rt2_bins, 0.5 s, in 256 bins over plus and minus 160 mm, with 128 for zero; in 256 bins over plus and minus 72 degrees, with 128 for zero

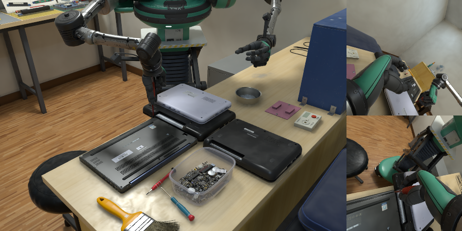R 432 -119 90, 15 7 -99, -99 3 -15, 9, tips 16 33 124, 24 59 125, 5 56 125, -10 43 56, -22 42 51. L 363 211 207, 37 -93 -2, -93 -36 -3, 42, tips 15 -18 124, 23 -75 126, 6 -75 125, -10 -40 66, -21 -39 60. Base. Camera 1373 -137 584, -85 8 -51, 11 99 -2

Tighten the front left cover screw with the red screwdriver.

0 128 128 127 128 128 58 253 128 128 128 128 128 128 128 128 128 128 128 128 128 128 128 128 128 128 128 128 128 143 128 128 128 128 128 128 128 128 128 128 128 128 128 128 128 128 128 128
